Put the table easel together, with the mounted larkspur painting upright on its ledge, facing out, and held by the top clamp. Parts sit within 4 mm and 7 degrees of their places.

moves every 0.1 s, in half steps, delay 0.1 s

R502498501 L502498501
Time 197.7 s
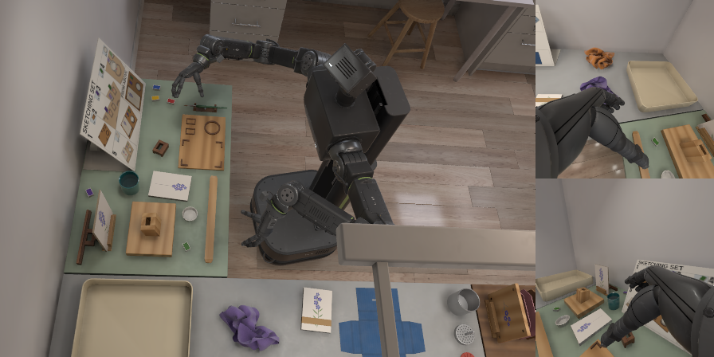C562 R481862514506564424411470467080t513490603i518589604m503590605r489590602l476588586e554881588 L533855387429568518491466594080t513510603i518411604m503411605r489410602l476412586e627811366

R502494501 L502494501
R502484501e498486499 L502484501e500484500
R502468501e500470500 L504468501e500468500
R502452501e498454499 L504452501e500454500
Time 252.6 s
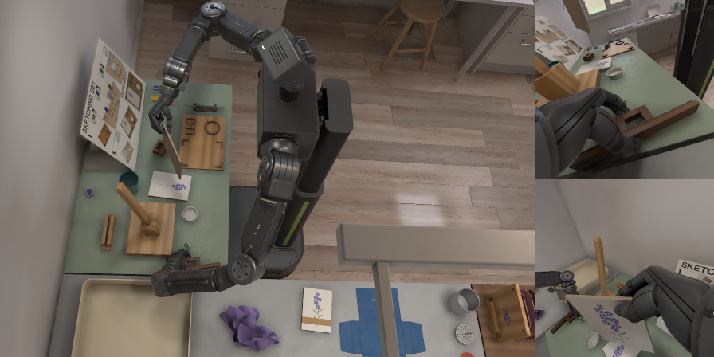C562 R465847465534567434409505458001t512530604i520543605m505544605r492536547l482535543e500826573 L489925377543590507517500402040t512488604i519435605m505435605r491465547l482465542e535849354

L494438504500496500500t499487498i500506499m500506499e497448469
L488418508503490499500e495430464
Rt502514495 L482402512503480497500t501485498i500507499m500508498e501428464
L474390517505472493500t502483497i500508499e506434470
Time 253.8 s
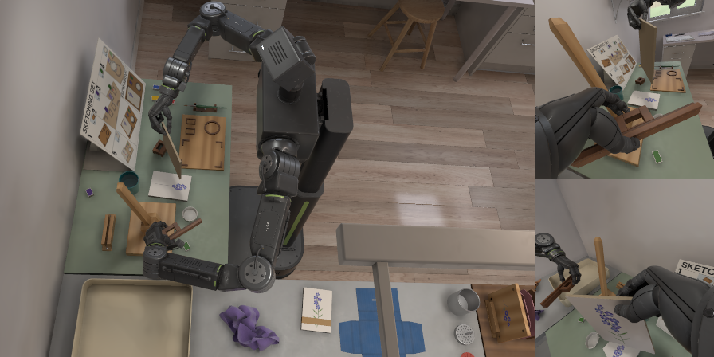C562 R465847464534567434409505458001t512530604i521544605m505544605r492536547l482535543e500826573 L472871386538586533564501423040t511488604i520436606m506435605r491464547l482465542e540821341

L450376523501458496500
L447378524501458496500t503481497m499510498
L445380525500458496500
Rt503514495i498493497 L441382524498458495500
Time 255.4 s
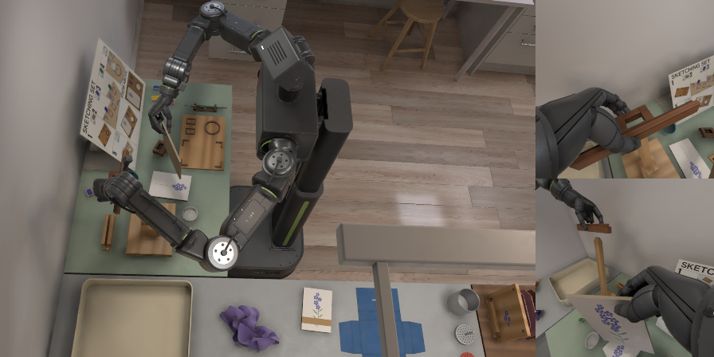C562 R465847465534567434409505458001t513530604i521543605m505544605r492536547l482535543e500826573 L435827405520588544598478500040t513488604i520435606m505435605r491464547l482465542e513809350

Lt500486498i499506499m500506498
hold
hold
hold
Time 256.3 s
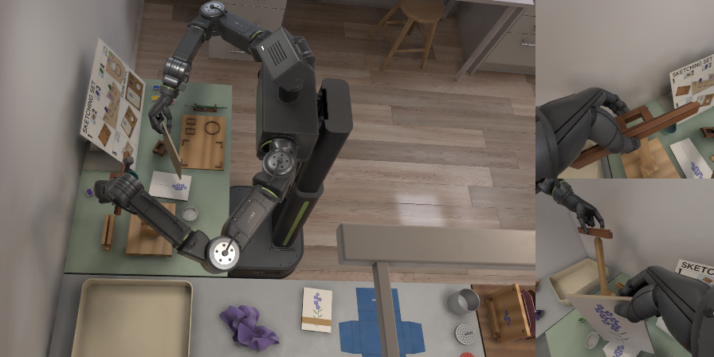C562 R465847465534567434409505458001t513530604i521543605m505544605r492536547l482535543e500826573 L436830405519588544598478500041t512488604i520435606m505435605r491464547l482465542e514808350

L510528502
L513538501
Rt503515494i497492496 L514552501
L519570501
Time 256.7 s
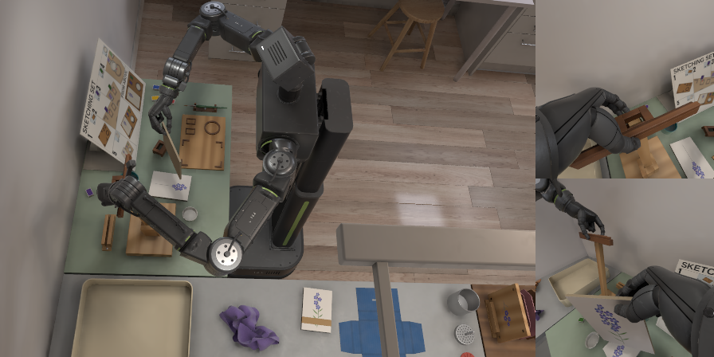C562 R465847465534567434409505458001t513530604i521543605m505544605r492536547l482535543e500826573 L437835405519588544598479501040t512488604i520435605m505435605r491464547l482465542e516809348

L523584501
L525594501
L526596500
L525596501
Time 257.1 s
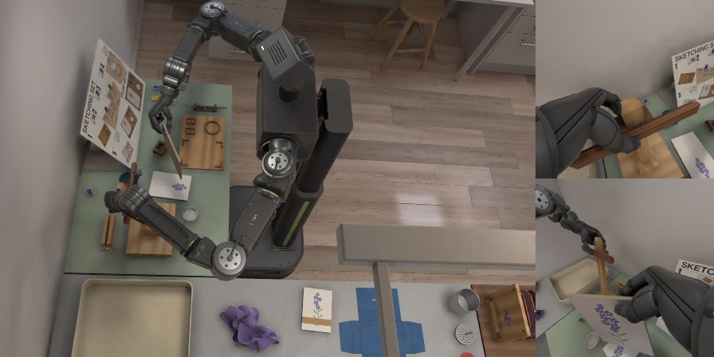C562 R465847465534567434409505458001t513530604i520544605m505544605r492536547l482535543e500826573 L440849405519588544598478501041t512488604i520435605m505435605r491464547l482465542e520813347

L525596501
L525596501
L526596500t501485498i499507499m500508499
L526596500t501486498
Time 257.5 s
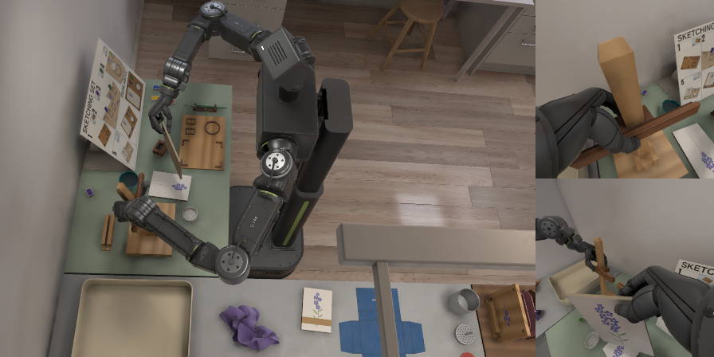C562 R465847465534567434409505458001t513530604i520544605m505544605r492536547l482535543e500826573 L444867405519588544598478501041t512488604i520435605m505435605r491464547l482465542e523818346

L525596501t501484498i499508499m500508498
L525598501t501482497i500509498m500509497
L525594501t501481497m500510497
L523588501
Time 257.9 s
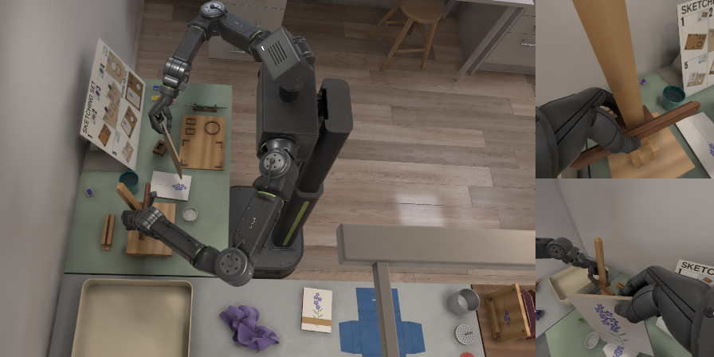C562 R465847465534567434409505458001t513530604i520544605m505544605r492536547l482535543e500826573 L448884405519588544598478501040t512489604i519435605m505435605r491464547l482465542e525823346

L522578500m500509498
L516560502
L513542501
L508524501
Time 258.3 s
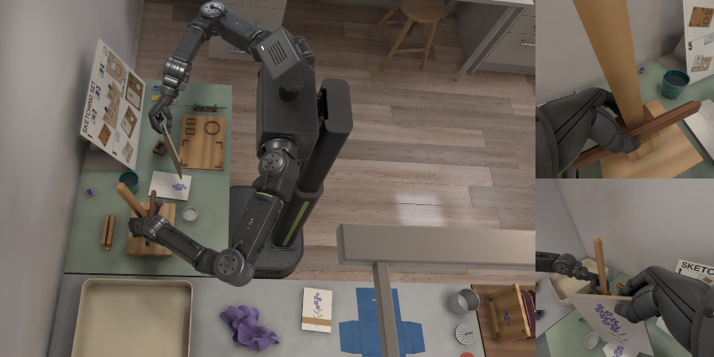C562 R465847465534567434409505458001t513530604i520544605m505544605r492536547l482535543e500826573 L451899405519588544598478501040t512488604i520436605m506435605r491464547l482465542e525828347

L506514500t501484497i499507499m500508498e492498503
L504506501t501487498i499506499m500507498e492498503
L504502501
Lt501485498
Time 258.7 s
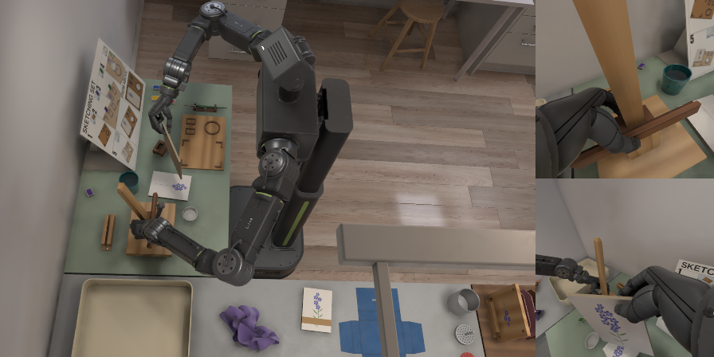C562 R465847465534567434409505458001t513530604i520544605m505544605r492536547l482535543e500826573 L452903405519588544598479501040t512489604i520435605m506435605r491464547l482465542e524828347

Lt501483498i499507499m499507499
Lt501481497i499508499m499508498
Lt501485498i499507499m499507499
Lt500495500i500502500m500502500
Lt500501500i500499500m501500500
Lt500502500i500499500m500499500
Lt500502500i500498500m500498500
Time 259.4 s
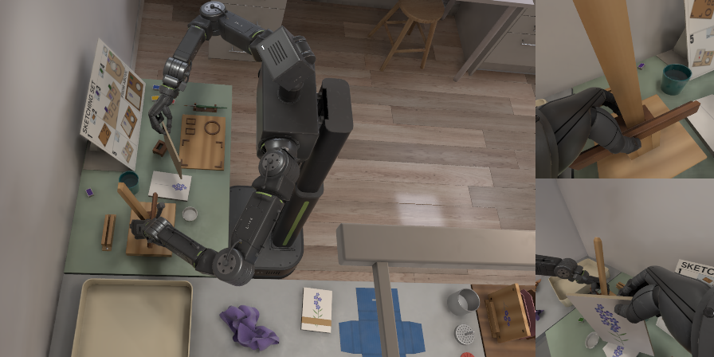C562 R465847465534567434409505458001t513530604i520544605m505544605r492536547l482535543e500826573 L452903405519588544598479501043t512490605i520434605m506435604r491464547l482465542e524828347

Lt500502500i500498500m500497500
Lt500505500i500494500m500493501r500501501l500500501
Lt500505500i500493500m499489501r500502503l501502502
Lm499490501r500501505l500501503
Lm499497500l501502503
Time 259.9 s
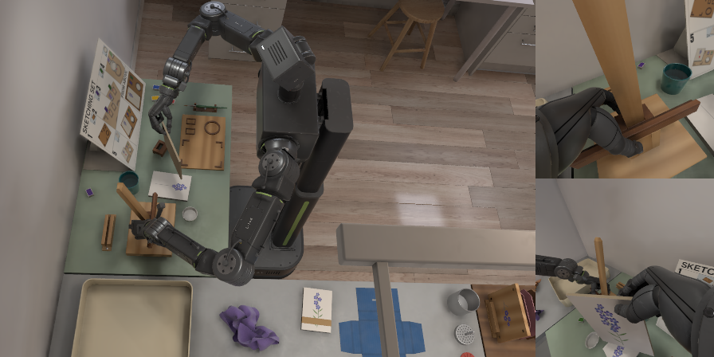C562 R465847465534567434409505458001t513530604i520544605m505544605r492536547l482535543e500826573 L452903405519588544598478501056t512495605i520427605m506426605r491466549l482466544e524828347

Li500499500r500500502l500501504
Lr500500502
L502496501l500500503
Lr500500502
Lt500499500r500500502
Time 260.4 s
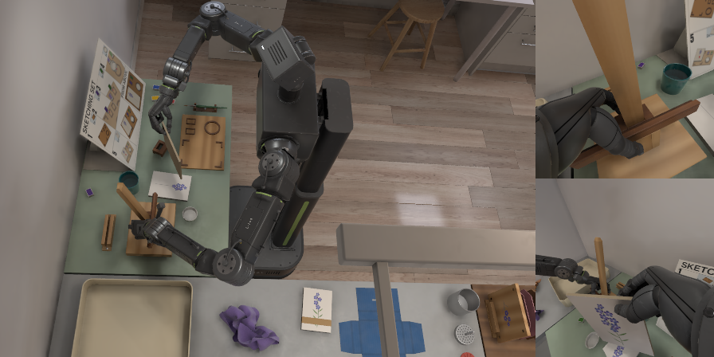C562 R465847465534567434409505458001t513530604i520544605m505544605r492536547l482535543e500826573 L452903405519588544598478501058t512497605i520426605m505425605r491466553l482467549e524828347

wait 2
L501490498
L499482493
R503498499 L494464483
R501498492498502499500 L490452472499502497500
